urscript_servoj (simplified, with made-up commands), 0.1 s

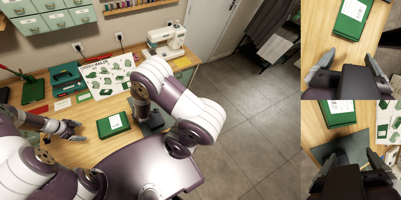R joints -27 -3 61 119 32 -27 -93, 343 -103 183, 49 -2 -87, 87 -3 49, 94. L joints 24 23 40 95 34 36 -136, 381 249 171, -2 -37 -93, -99 -12 7, 94. Torso joints 792. Base. Camera 4 -28 874, 48 -23 -84, -43 -90 0
right: servoj([-0.4768, -0.0445, 1.0660, 2.0723, 0.5644, -0.4725, -1.6285])
right: rq_move(0)
left: servoj([0.4110, 0.4094, 0.7065, 1.6510, 0.5916, 0.6307, -2.3719])
left: rq_move(0)
set_torso([0.792])
set_base([0.000, 0.000, 0.0000])

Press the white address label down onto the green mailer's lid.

right: servoj([-0.4769, -0.0434, 1.0659, 2.0719, 0.5654, -0.4731, -1.6292])
left: servoj([0.4288, 0.4100, 0.6880, 1.6484, 0.5425, 0.6375, -2.3394])
set_base([0.000, 0.000, 0.0003])
